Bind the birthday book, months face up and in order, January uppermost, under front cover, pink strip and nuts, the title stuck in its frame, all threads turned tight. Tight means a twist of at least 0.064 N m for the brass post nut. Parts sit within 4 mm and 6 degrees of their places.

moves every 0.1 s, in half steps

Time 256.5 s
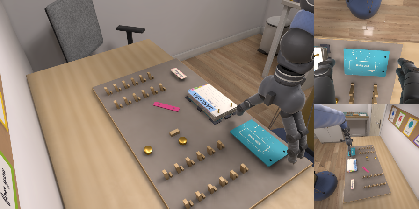C541 R574625363500600499552499415152t500402673i515596675m485596675e544501461

R500530502
R500536502i500494503m500494503
R500528500i500496501m500495501
R502514500t500502501
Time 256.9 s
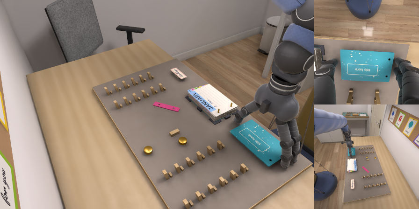C541 R574632363501600499552499415152t500408676i515589678m485589678e542506460

R504504500t500499500i500498501m500498501
Rt500507502i500494502m500494502
Rt500501500i500501500m500501500
Rt500503500i500498499m500498499
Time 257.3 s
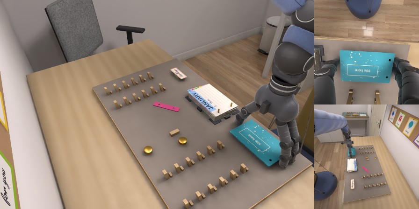C541 R574632363501600499552499415152t500411677i515587679m485587679e542506460

Rt500509499i500492499m500491499
Rt500502500i500501500m500499500
Rt500506502i500497501m500496501
Rt500511504i500493503m500493503
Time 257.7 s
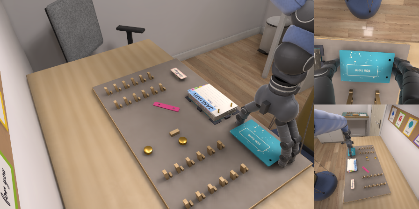C541 R574632363501600499552499415144t500416678i515583679m485583679e542506460

Rt500515503i500487502m500488502
R502494500m500489502
R502476500e504486504
R500454500i500491502e507472509
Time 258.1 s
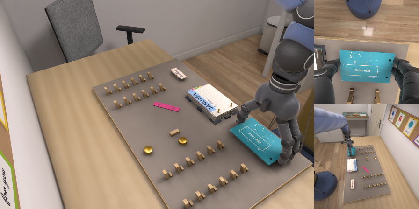C541 R574631363501600499552499415141t500418678i515581679m485581679e543505461

R495436510t500513503e504464524
R488436527e499464540
R470456556e489474561
R454480579502500500500
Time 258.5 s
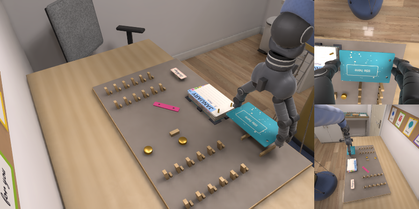C541 R569619371501600499552499414141t500418678i515581679m485581679e543497469

R445494594504500500500
R443496596e479496591
R445498594504500502500
R447496592
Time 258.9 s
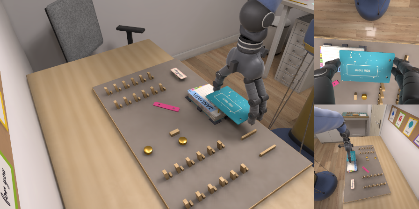C541 R558619389500600501552500415141t500418678i515581679m485581679e538496489

R447498592
R449502586504500502500e490504581
R468516558e492508550
R488526525e493514515
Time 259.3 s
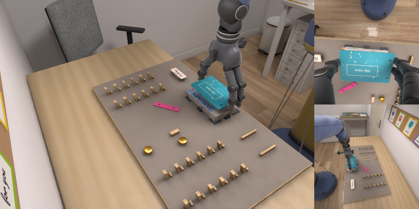C541 R548621407499600502552502415141t500418678i515581679m485581679e536497505

R500520504
R500506498
R502498500
hold
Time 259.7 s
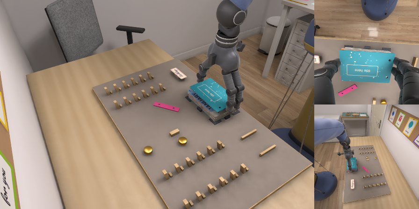C541 R547623407499600503552503415141t500418678i515581679m485581679e535498505

hold
hold
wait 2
R502500498
R500502498500498500500
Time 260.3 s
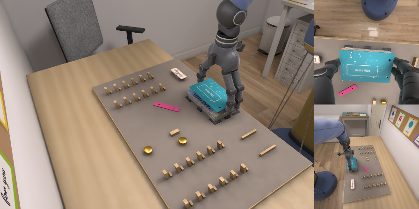C541 R547624407499600503552503415141t500418678i515581679m485581679e535498505

R500502500
R500502500
R502504500
R502508498
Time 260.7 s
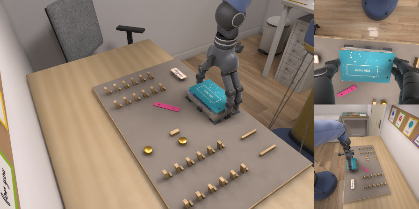C541 R547625407499600502553502415141t500418678i515581679m485581679e535499505

R504512498
R504512500
R504508500
hold
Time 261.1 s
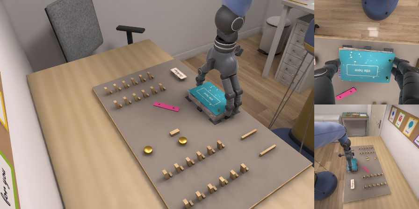C541 R547628407499600502553502415141t500418678i515581679m485581679e534501505

hold
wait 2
Rt500512503m500492503
Rt500505502i500496502m500496502
Rt500500502i500503501m500503501
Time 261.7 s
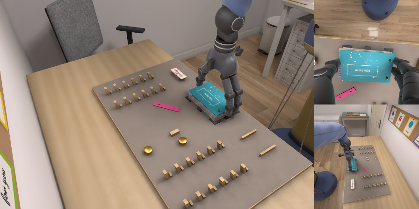C541 R547628407499600502553502415142t500418678i515582679m485582679e534501505

Rt500494500i500506500m500507499
Ri500508499m500508499
Rt500493498
hold
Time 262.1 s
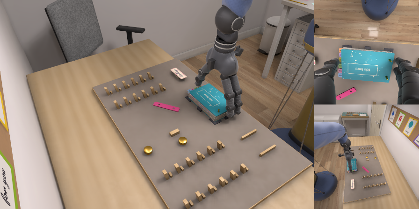C541 R547627407499600502553502415152t500410677i515591678m485591678e534501504

Rt500497499
hold
R502486500
R502462500
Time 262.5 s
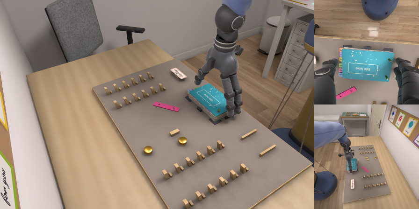C541 R547626407499600502553502415152t500408677i515591678m485591678e534501505

R502448498e509476511
R504452498e509476509
R504466498e506486506
Re502494504
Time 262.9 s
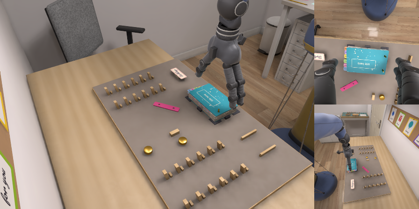C541 R547618407499600502553502415152t500408677i515591678m485591678e536495507

R500494500
hold
hold
hold
R484496497498514500500t500508500i500491500m500491500
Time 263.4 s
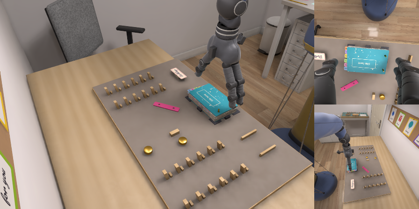C541 R547618407499600502553502415152t500408677i515591678m485591678e537495507

R464496495498526500500t500512500i500488500m500488500
R450496496498532500500t500511499i500490499m500490499
R450498496498534500500t500509499i500490499m500491499
R450498496498536500500t500507500i500489500m500490500e494516504
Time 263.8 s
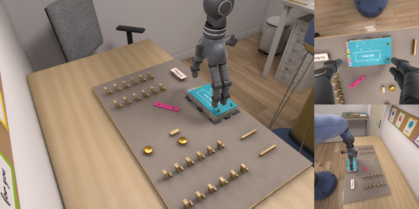C541 R537617406500600501533501406133t500422677i515577678m485577678e535498509

R452500494500534500500t500506500i500489500m500489500e496510500
R452500494500534502500t500506500i500488500m500488500
R452502496500534502500t500507500i500489500m500489500
R450502496498534502500t500507500i500488500m500489500
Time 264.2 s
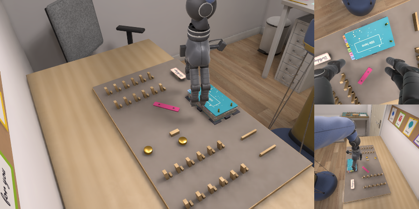C541 R528618405501600501512501401113t500429677i515564678m485564678e534500508

R450502496498534502500t500508500i500488500m500488500
R450504496500534502500t500508500i500488500m500488500
R452506494500534500500t500509500i500488495m500488497
R452506494500532500500t500509500i500488490m500488491e495516490
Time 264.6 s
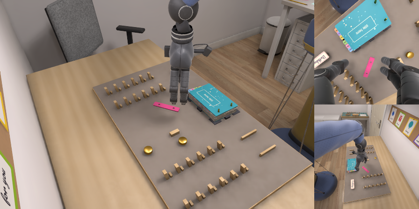C541 R517619404501600500487500401089t500438677i515550678m485550678e533504507

R454508495500532502500t500509500i500487483m500487485
R460506497500528502500t500509500i500489487m500489486
R468506498500524502500t500511493i500491492m500490491
R480502498498514502500t500512488i500497498m500497496
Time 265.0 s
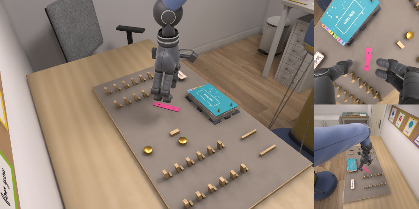C541 R506621403501600500464501407058t500452675i515532661m485532661e532507505

Rt500512484i500497499m500498498
Rt500512488m500498500
R504496498t500508496m500498500
Rt500502504i500494498m500494498
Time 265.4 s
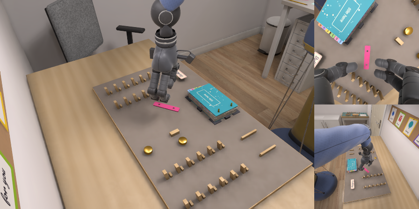C541 R505622403500600499462500408040t500467660i515529660m485530660e532507506

Rt500496502i500499500m500499500
Rt500500497
Ri500503501m500502501
Rt500503497
Rt500504499i500499500m500499500
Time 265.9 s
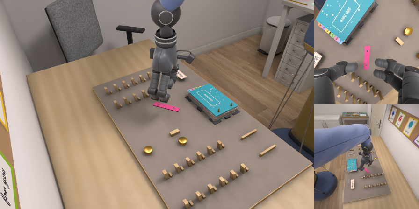C541 R505622403500600499462500408038t500468659i515529660m485529660e532507506

Rt500502500i500501500m500501500
hold
Ri500501500m500501500
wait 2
R504520498
R504542498500500502500
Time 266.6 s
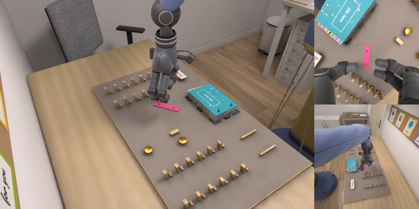C541 R505623403500600499462499408037t500470659i515529660m485529660e532508506

R504560498e488538493
R502558498498500502500e490534495
R504548500e492530497
R504534500
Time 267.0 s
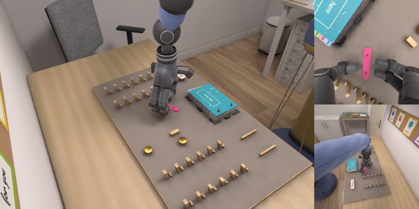C541 R505635403500600499462499408037t500470659i515529660m485529660e530514505

R502514498
R502504498
hold
hold
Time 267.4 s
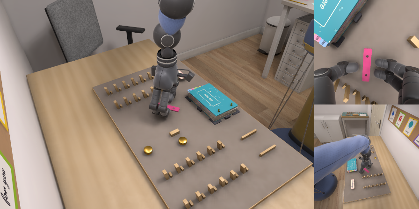C541 R505637403499600499462499408037t500470658i515529660m485529660e530516505

hold
Rt500508500i500492500m500492500
Rt500512500i500488500m500488500
Ri500488500m500488500
R504500500t500508501i500490500m500490500
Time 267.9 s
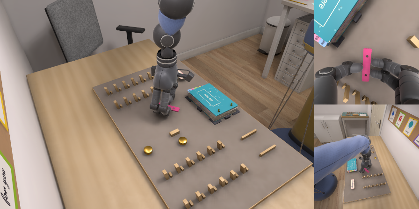C541 R505637403499600499462498408015t500480658i515518660m485518660e530516505

Rt500506501i500495500m500495500
Rt500495500i500501500m500500499
Rt500496499i500499499m500498499
Rt500497498i500498498m500498498
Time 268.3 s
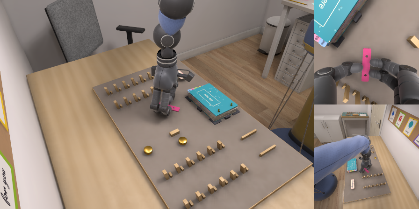C541 R505637403499600498462498408015t500479657i515516659m485516660e530516505

R504500500t500501500i500496499m500496499
hold
hold
hold
R504496500
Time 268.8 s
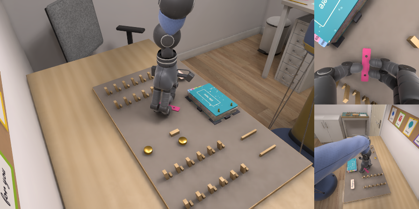C541 R505637403499600498462498408013t500479657i515515659m485515660e530516505

R504490500
R504476500
R504460498t500503499i500497500m500497500
R506438498
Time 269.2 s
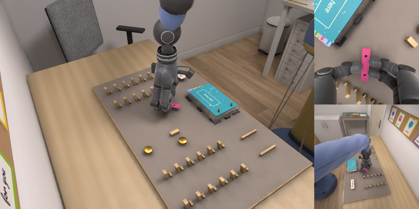C541 R506635403499600498462498408013t500479658i515514659m485514659e530514506

R512426497500494500500e512458503
R543436489502476500500e512458495
R578458480502458500500e511466487
R602482476502446500500e509476481
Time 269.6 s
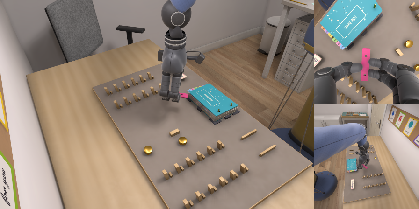C541 R514622401499600498477498403013t500479659i515514660m485514660e533505506

R608492474502440500500
R610498474502438498500
R610498474502438498500
R612498474502438500500e511480461
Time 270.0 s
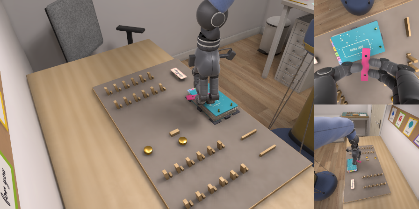C541 R536621396500600499521499402013t500479659i515514660m485514660e535501500

R606500476502442500500
R580514482502458498500
R545528489502476498500
R518524497500490498500
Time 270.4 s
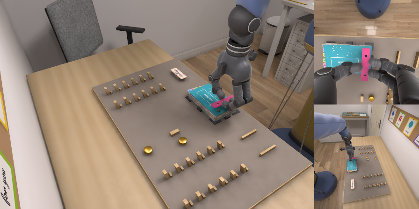C541 R552624392499600501550501414013t500479659i515514660m485514660e536499492

R506510498
hold
R504496498500500500500
hold
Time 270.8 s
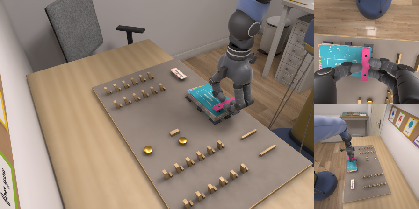C541 R553626392500600500552500414013t500479659i515514660m485514660e536500492

hold
Rt500504498
hold
R502498500
R502500498
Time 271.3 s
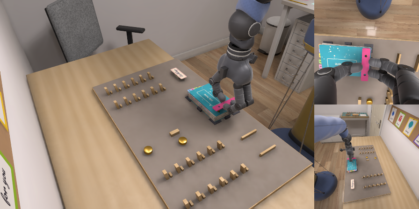C541 R553626392500600500552500414012t500479659i515514660m485514661e536500492

R502504496
R502504496
R502504498
R502506498
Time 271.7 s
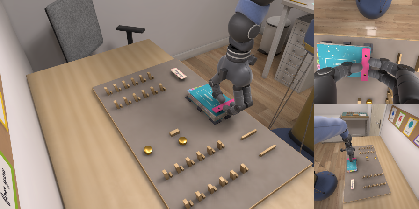C541 R553627392500600500552500414012t500479659i515514660m485514661e536501491

R504508500
R504512500
R504512500
hold
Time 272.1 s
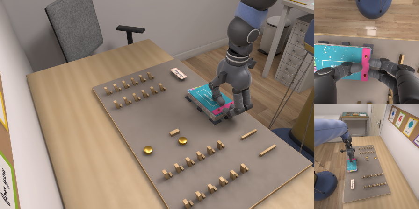C541 R553630392500600500552500414012t500479659i515514660m485514660e535503491

R502500498
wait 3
Rt500502499i500499499m500498499
Rt500501500i500499500m500499500
Rt500498500i500502500m500502500
Rt500497500i500503500m500503500
Rt500495500i500505500m500505500
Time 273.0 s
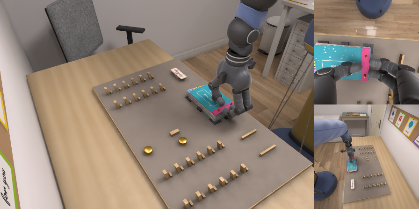C541 R553630392500600500552500414015t500477659i515515660m485515660e535503490

Rt500489501i500513500m500513500
Rt500488500i500515500m500515500
Rt500489501i500511500
Rt500492501
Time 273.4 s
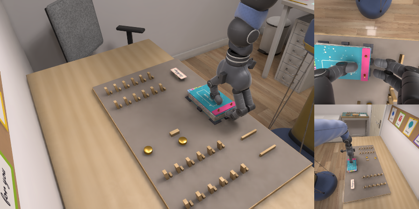C541 R553630392500600500552500414041t500466659i515529660m485529660e535503490

Rm500502500
R502486500
R502462500e508478507
R504448500t500504500e511468511
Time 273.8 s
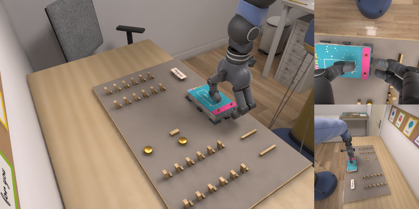C541 R553627392500600500552500414047t500461660i515531660m485531661e536501491

R504450500t500507499
R502466498
R502482498
hold
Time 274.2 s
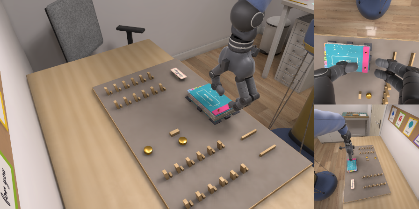C541 R553620392500600500552500414041t500467659i515531660m485531661e537496493

hold
hold
hold
Rt500498502i500502502m500502502
Rt500487512i500515512m500515512
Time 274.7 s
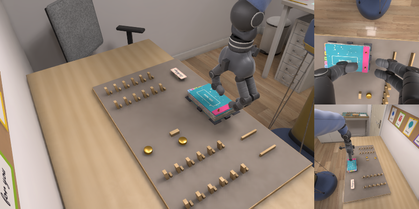C541 R553620392500600500552500414043t500466660i515532662m485532662e537496493

Rt500466520i500537519m500536519
Rt500454516i500545515m500545515
Rt500460506i500538506m500538506
Rm500520500
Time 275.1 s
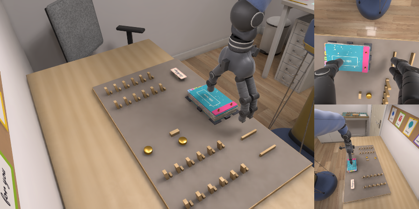C541 R553620392500600500552500414142t500417679i515582680m485582680e537496493

Rt500487497i500513498m500512498
Rt500493498
Ri500504499
hold
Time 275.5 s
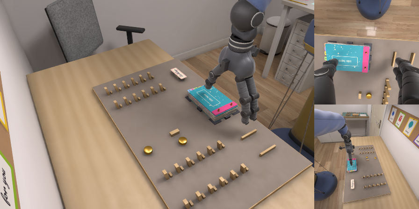C541 R553620392500600500552500414152t500408677i515590678m485590678e537496493

R492496493500490500500t500509500i500492500m500492500
R475492480500472500500t500512500i500488500m500488500
R464490471500458500500t500511500i500489500m500489500
R458490467500452500500t500509499i500490499m500490499e508490473
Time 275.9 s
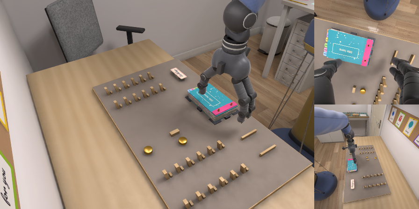C541 R547619388501600500569500428134t500421677i515578679m485577679e538495490

R459492465500450502500t500507500i500489500m500489500e510488469
R457492465500450502500t500506500i500489500m500489500e510490469
R458496467500452502500t500506500i500489500m500489500e508496469
R456494467500452502500t500507500i500489500m500489500e508496469
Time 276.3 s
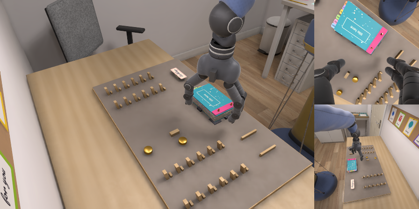C541 R538618381500600500590500456112t500429677i515564678m485563678e540493484

R456496467500452502500t500508500i500489500m500489500e511496465
R456498467500450502500t500508500i500489500m500489500e511496463
R456500467500450502500t500508500i500488500m500489500e511498461
R459498465500450502500t500509500i500488500m500488500e513498459
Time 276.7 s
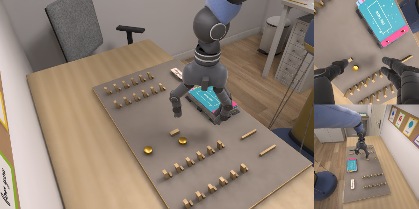C541 R528618373500600500600500491089t500439677i515550678m485550678e543491476

R458500467500452500500t500509500i500488500m500488500e513502457
R456500467500452502500t500509500i500488500m500488500e513502457
R458502469500454502500t500509500i500488500m500488500e507514460
R462504471500456502500t500511500i500488500m500488500e496532468
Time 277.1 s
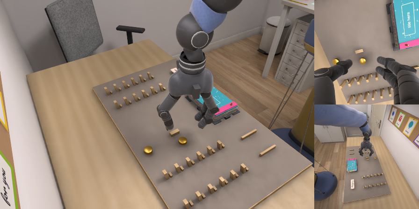C541 R519619367500600501597499525063t500450677i515536678m485535678e546491467

R474504478500468502500t500512500i500494500m500494500
R487500489500484502500t500512500i500494500m500494500
Rt500512500i500496500
R504496500t500501500i500498500m500498500
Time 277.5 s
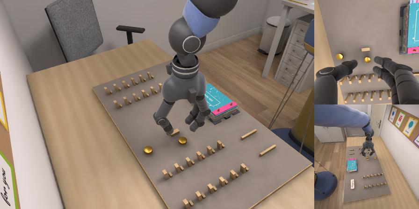C541 R516619365500600500593500536041t500465677i515529678m485528678e546494464

R504498500498500500500t500507498i500493498m500493498
Rt500504500i500499500m500499500
R502498500500500500500t500505500
Rt500501500i500501500m500501500
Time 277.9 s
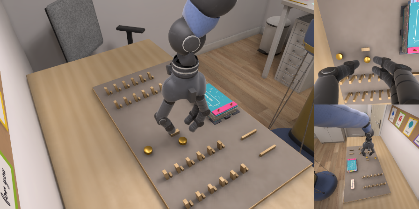C541 R516620365500600500593500536035t500469677i515527678m485526678e545494465

R504496498t500502500i500501500m500501500
R504506498t500502500m500501500
R502524496
R502542494
